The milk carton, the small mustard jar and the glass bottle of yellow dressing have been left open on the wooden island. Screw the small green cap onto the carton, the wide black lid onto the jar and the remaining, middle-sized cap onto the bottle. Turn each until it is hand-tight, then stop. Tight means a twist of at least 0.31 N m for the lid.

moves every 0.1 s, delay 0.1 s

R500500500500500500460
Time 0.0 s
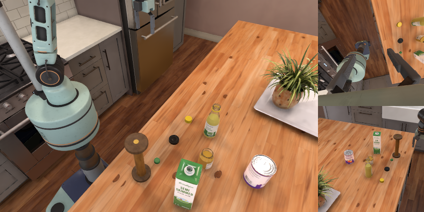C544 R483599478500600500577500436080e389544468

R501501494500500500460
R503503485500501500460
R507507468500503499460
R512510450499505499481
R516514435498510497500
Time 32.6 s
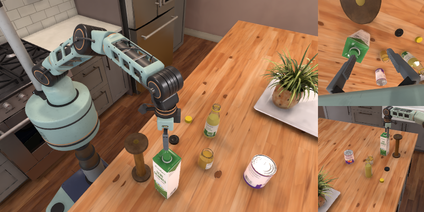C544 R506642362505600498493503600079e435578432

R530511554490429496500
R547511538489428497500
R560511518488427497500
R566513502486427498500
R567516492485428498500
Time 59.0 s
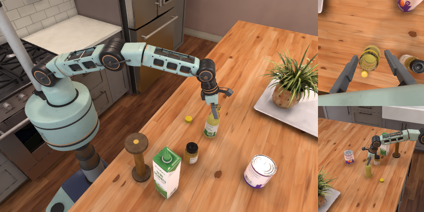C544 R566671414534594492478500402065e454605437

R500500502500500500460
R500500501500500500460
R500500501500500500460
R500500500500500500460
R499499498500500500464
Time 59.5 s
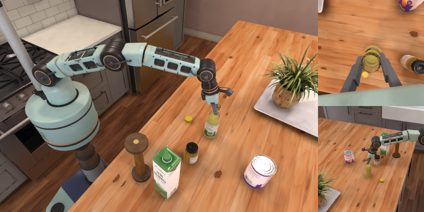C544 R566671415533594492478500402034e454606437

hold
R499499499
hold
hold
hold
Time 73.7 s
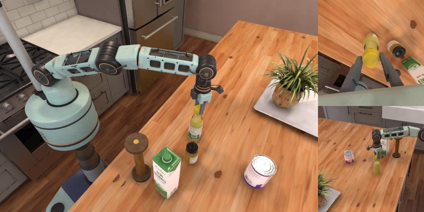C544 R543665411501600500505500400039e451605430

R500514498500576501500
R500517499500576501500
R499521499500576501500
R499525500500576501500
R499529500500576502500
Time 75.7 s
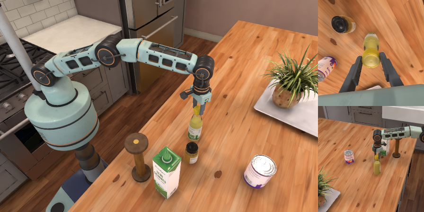C544 R542666410502600499453502588039e452601436

R502532501
R502532501501503502500
R502533502501508502500
R502534502501512502500
R502534502501515502500
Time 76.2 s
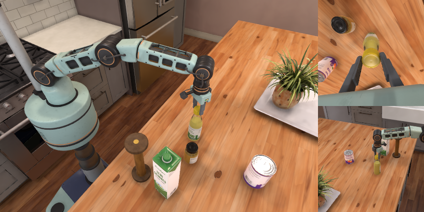C544 R542666410502600500457501590039e452601436

R502534501501513503500
R502534501501510503500
hold
hold
hold
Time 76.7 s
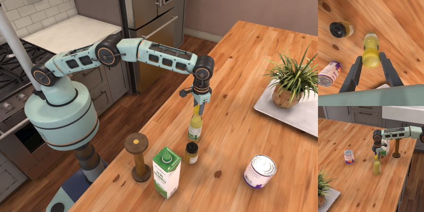C544 R543666410503600500468501595039e452601437

R501534500500501503500
hold
hold
R501535500501506503500
R501536500501510503500
R501537500501514503500
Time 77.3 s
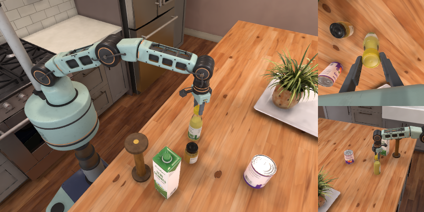C544 R543666410502600500472501596039e452601437

R501538500501515503500
R501538500501512503500
hold
hold
hold
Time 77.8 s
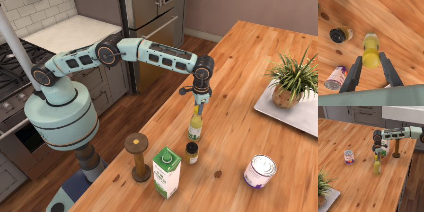C544 R543666411503600500484501599039e452601438

hold
R500525500
R500513500500501503500
R499506500
R499501501500500502511
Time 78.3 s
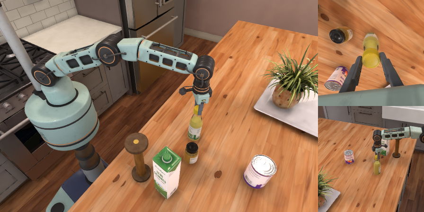C544 R543666411502600500485500599039e452601438

R498500501
hold
hold
R499499500
R500499500500500501500
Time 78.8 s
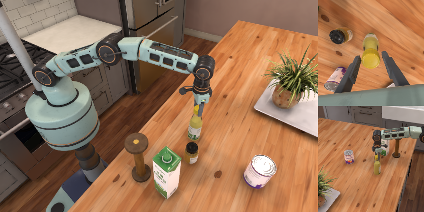C544 R542666411501600500485500599050e452600438

hold
hold
hold
R499492500
R497482500500500500530
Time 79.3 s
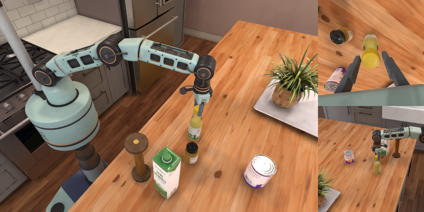C544 R542666411500600500485500599050e452601438

R490467502
R481456505
R470452508e471446507
R463454511
R465463510
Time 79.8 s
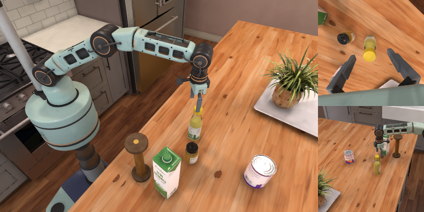C544 R535650413500600500485500599080e445586440

R472473506
R483484504
R493493503
R498498503
hold
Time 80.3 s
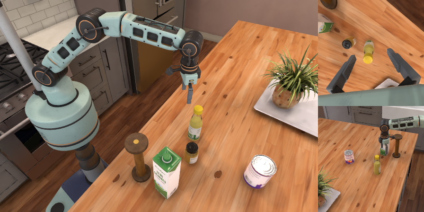C544 R528644415500600500485500599080e438577442

hold
R500499500
R499499499
hold
R499500499
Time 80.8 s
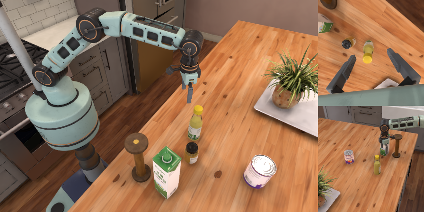C544 R528643415500600500485500599080e438577442

hold
hold
hold
hold
hold
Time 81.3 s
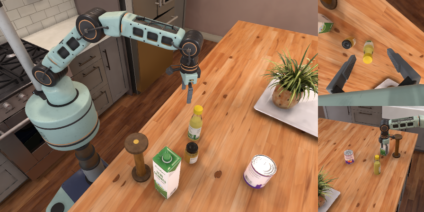C544 R528643415500600500485500599080e438577442

hold
hold
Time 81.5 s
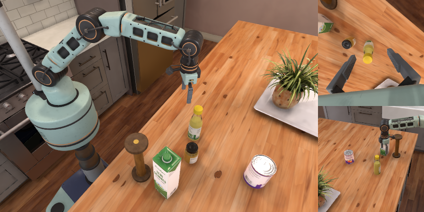C544 R528643415500600500485500599080e438577442

hold
hold
hold
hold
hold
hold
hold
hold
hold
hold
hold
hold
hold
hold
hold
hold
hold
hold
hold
R499499499
hold
hold
hold
hold
hold
hold
hold
hold
hold
hold
hold
hold
hold
hold
hold
hold
hold
hold
hold
R499499498
hold
R501500502
R500500502
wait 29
R499499498
hold
hold
hold
hold
hold
hold
hold
hold
hold
hold
hold
hold
hold
hold
hold
R499499499
R500500500
R501500502
R500500501
hold
hold
hold
hold
hold
hold
hold
hold
R499499499
hold
hold
hold
hold
hold
hold
hold
hold
hold
hold
hold
hold
hold
hold
hold
R499500499
hold
R500500500
R500500500
hold
hold
hold
R500499500
hold
hold
hold
hold
hold
hold
hold
hold
hold
hold
hold
hold
hold
R499499499
hold
R500500501
R501500503
done
